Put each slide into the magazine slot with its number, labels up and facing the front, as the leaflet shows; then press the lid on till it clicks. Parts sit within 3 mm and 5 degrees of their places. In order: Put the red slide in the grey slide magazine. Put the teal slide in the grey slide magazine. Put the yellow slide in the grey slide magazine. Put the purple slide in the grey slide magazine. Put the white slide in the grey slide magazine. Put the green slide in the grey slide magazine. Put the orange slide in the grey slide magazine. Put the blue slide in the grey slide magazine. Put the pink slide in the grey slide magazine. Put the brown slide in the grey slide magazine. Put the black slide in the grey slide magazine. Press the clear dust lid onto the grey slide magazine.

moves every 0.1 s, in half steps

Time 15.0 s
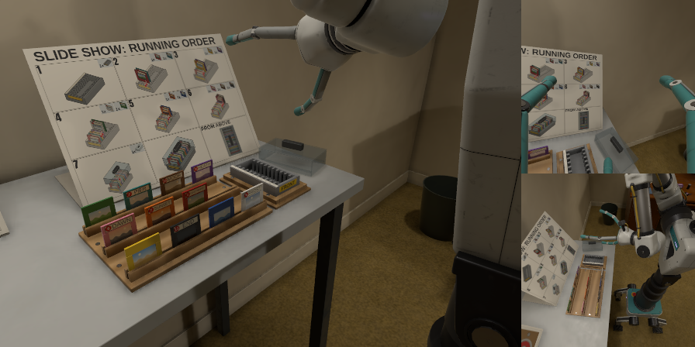C527 R511523411471529591593530520175t500404700i583548700m417548700e539427393

R500498496
B497503500
B489510500
B479520500
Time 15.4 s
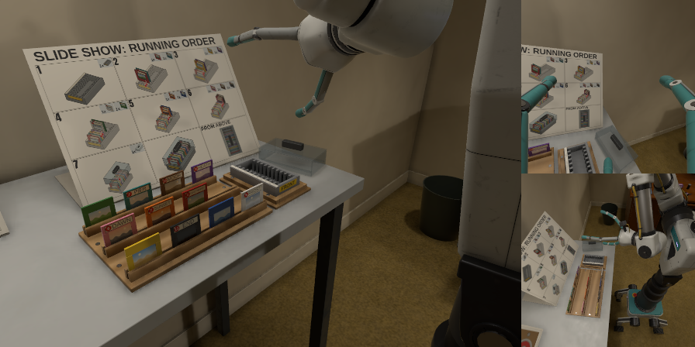C527 R512523409471530591593530520175t500404700i583548700m417548700e540427390

B470530500
B463537500
B458541500
B456542500
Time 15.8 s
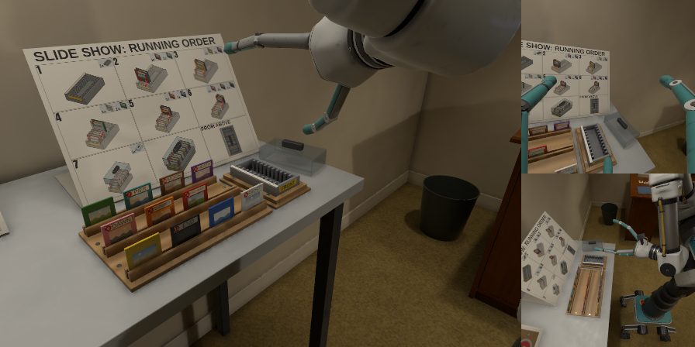C527 R513523384471529591593530520175t500404700i583548700m417548700e540427368

R502498500 B458540500
B463534500
B470527500
B479519500
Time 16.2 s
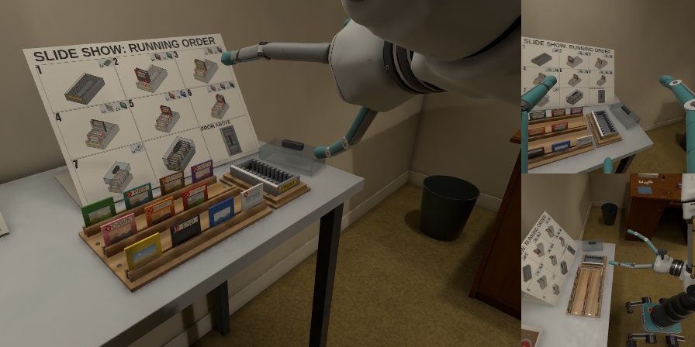C527 R514523363471529591593530520175t500404700i583548700m417548700e543427347

B490510500
hold
hold
hold
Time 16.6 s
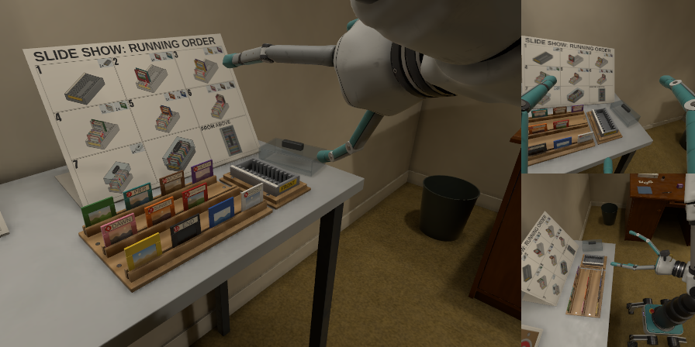C527 R515523362471529591593530520175t500404700i583548700m417548700e543427344

hold
hold
hold
hold
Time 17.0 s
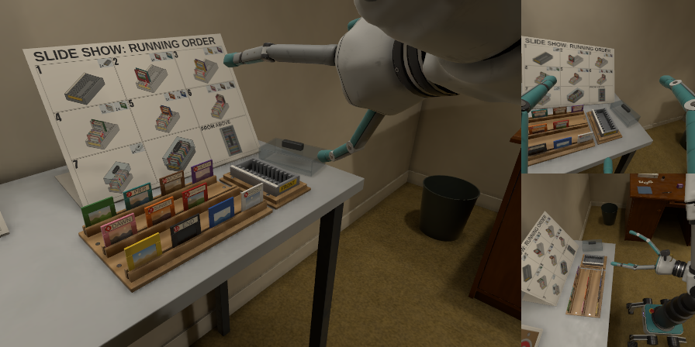C527 R515523362471529591593530520175t500404700i583548700m417548700e543427343

hold
hold
R494498496500498494500
R488500494498496486500
R480500489499492476500
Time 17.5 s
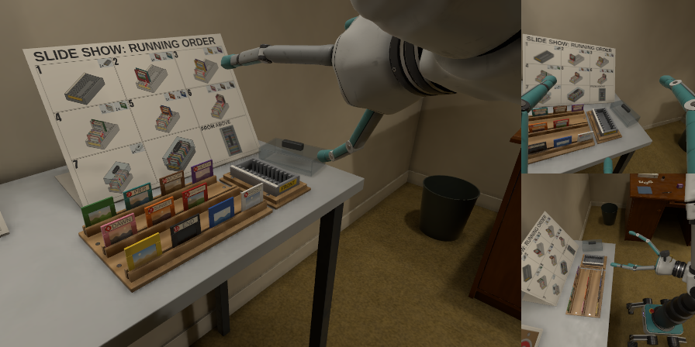C527 R514523361471530591594527521175t500404700i583548700m417548700e543427344

R474502487497488468500
R468502487497484462500
R466502487495482458500
R464504487495478458500
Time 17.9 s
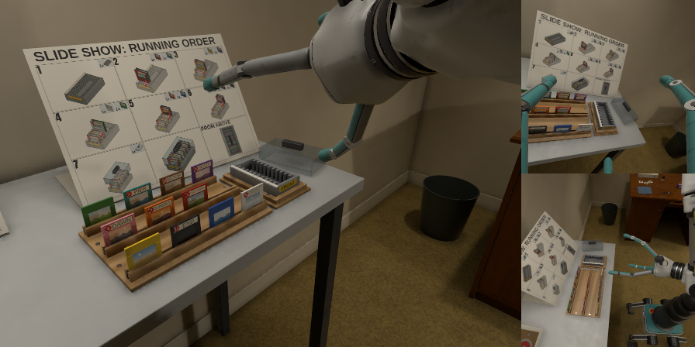C527 R509524360471539588596507528175t500404700i583548700m417548700e546427349

R464504489495478458500
R462504489497476460500
R462502489497474460500
R462504489497472460500
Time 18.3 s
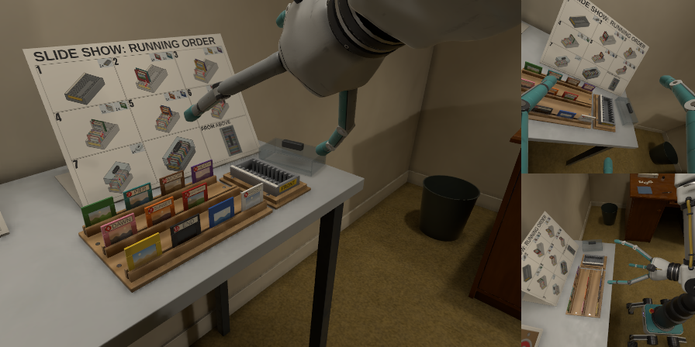C527 R502526358471548583589483541175t500404700i583548700m417548700e549428355

R462504491497470460500
R462506491497468462500
R462506493497466462500e517508533
R462508493499464464500
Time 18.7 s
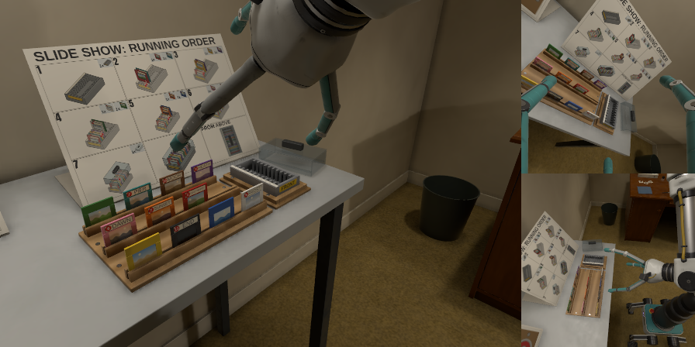C527 R496528356469556577576466555175t500404700i583548700m417548700e551429361

R460508493499464464500
R460510495499462466500
R460510495501460466500
R460512497501458468500
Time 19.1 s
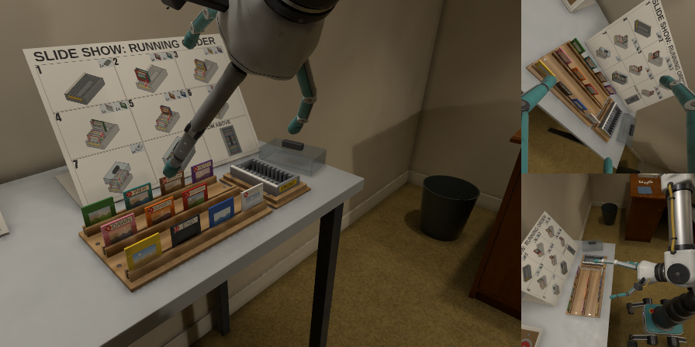C527 R488530355465564568550451572175t500404700i583548700m417548700e553431366

R458514497503456468500
R458516497505456470500
R458516499505454472500
R458520497505452472500
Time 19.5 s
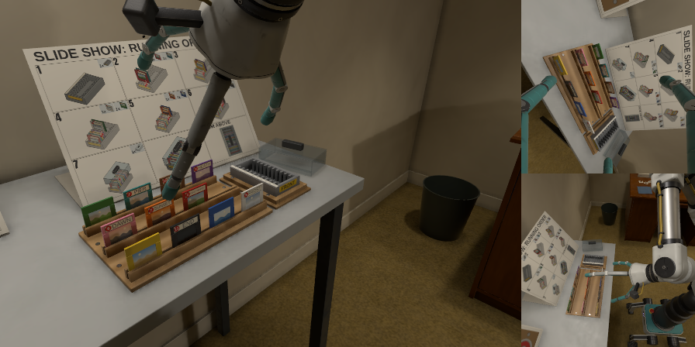C527 R481534355461570560519443580175t500404700i583548700m417548700e553435371

R456522499507450474500e505522530
R454530498509448474500e501524528
R454534500511446476500e499526528
R454538500513446478500e497530530
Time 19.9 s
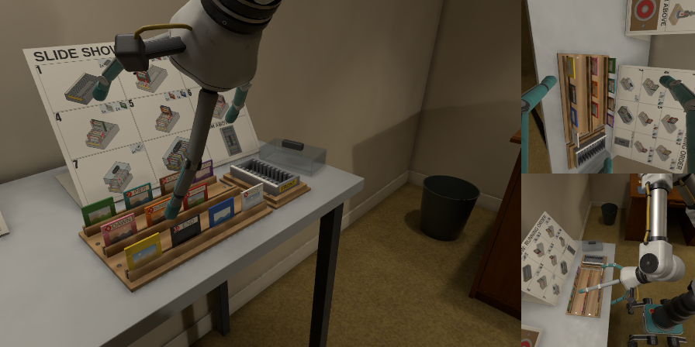C527 R472539354456574550485438577175t500404700i583548700m417548700e553439376

R456542501513446480500e495532528
R464540499511454484500
R472534499508464488500
R482520497506478494500
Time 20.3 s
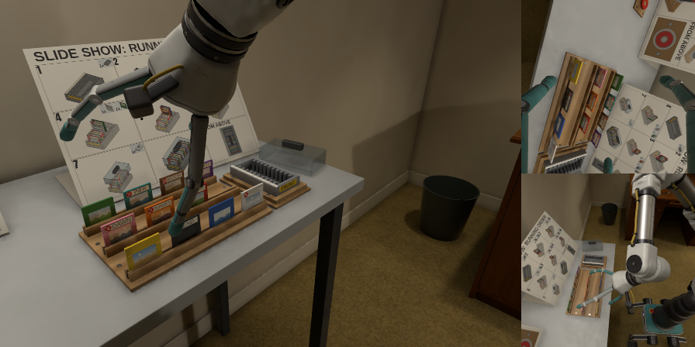C527 R465547354451576542457437565175t500404700i583548700m417548700e552444379

hold
hold
hold
R502498498
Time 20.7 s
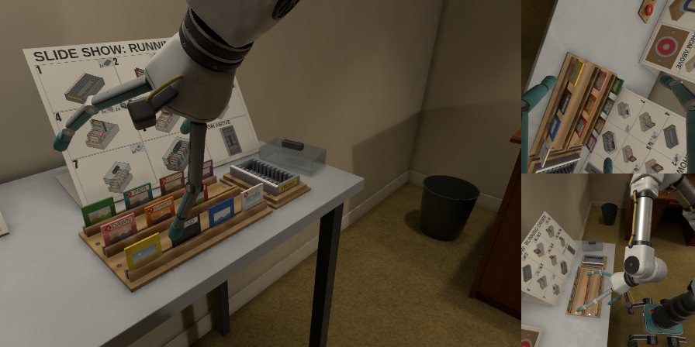C527 R464548354449576541454436562175t500404700i583548700m417548700e551445380

R502498500498504502500t500503500i498499500m502499500
R504500506486522512500t500508500i493496500m507496500
R508504514471544523500t500512500i490494500m510494500
R511506522459564533500t500511500i490494500m510494500
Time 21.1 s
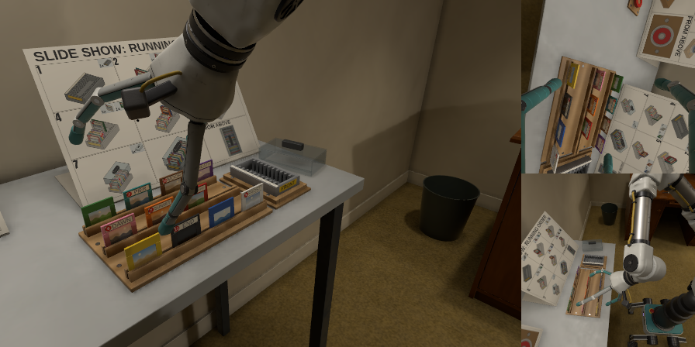C527 R465548356450576541470440575158t500414700i574543700m426543700e552446382

R515506527453574538500t500511500i491495500m510495500
R515506527451580542500t500511500i490495500m510495500e519534539
R515506527451582544500t500511500i491495500m509495500e519532537
R515508529451582544500t500511500i491494500m509494500e521534537
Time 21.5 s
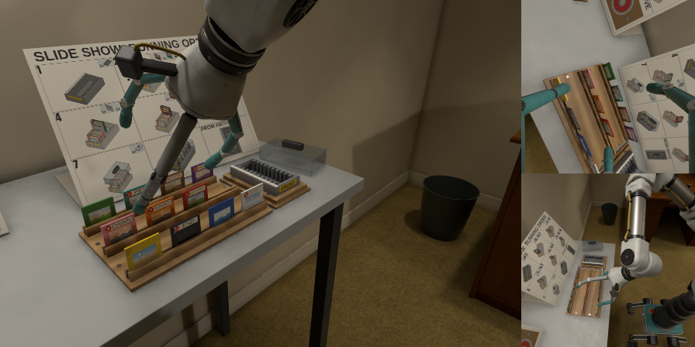C527 R467550361450576542524466591131t500429700i562536700m438536700e555452388

R515508529451582544500t500511500i491494500m509494500e523538539
R515508529451582544500t500511500i490494500m510494500e523542539
R515508529451582544500t500511500i490495500m510495500e525544539
R515508527451580544500t500511500i490495500m510494500e525546537
